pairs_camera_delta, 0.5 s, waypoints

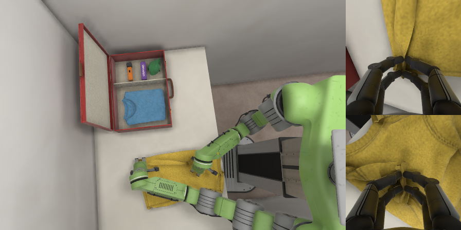R 139 281 1194, 2 36 93, -55 78 -29, 0, tips 18 -9 145, 18 7 143, -18 8 145, -18 -8 145. L -171 271 1206, -11 -6 99, 10 99 7, 0, tips 18 9 145, 18 -6 144, -18 -9 146, -18 5 143. Base. Camera 1257, -1 -19 -98

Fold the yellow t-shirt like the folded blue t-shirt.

R: position x=-2 y=+2 z=+0 rotation rx=+0.0 ry=+0.8 rz=+2.4 thumb thumb_x=+0 thumb_y=+18 thumb_z=-9 index index_x=+0 index_y=-23 index_z=-13 middle middle_x=+0 middle_y=-27 middle_z=-15 ring ring_x=+0 ring_y=+26 ring_z=-15 | L: position x=+0 y=+2 z=+0 rotation rx=-0.5 ry=-0.2 rz=+0.2 thumb thumb_x=+0 thumb_y=-18 thumb_z=-10 index index_x=+0 index_y=+24 index_z=-15 middle middle_x=+0 middle_y=+28 middle_z=-17 ring ring_x=+0 ring_y=-22 ring_z=-12 | base forward=+0 left=+0 turn_left=+0.0
